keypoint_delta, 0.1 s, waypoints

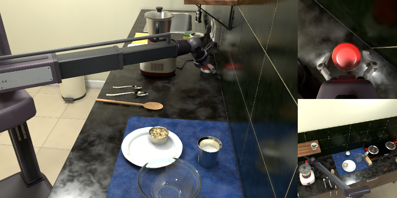R 296 637 1299, 48 80 36, 60 0 -80, 70. Camera 1523, 0 53 85, 100 0 0

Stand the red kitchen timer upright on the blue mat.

R500499499510500487486502519
